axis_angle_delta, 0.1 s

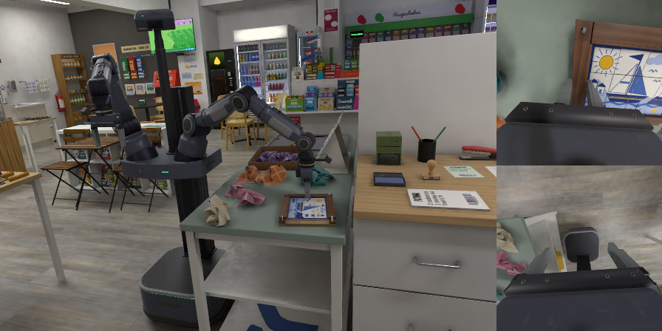R 446 4 306, 0 0 -100, 0 -100 0, 110. L 203 749 33, 0 0 -100, 99 14 0, 27. Base. Camera 1553 969 576, -90 -32 -28, -31 95 -8

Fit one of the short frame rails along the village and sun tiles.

left position: 0.0 0.0 0.0; rotation: -0.73 0.67 0.16 0.2; gripper: 4.0
base: 0.0 0.0 0.0
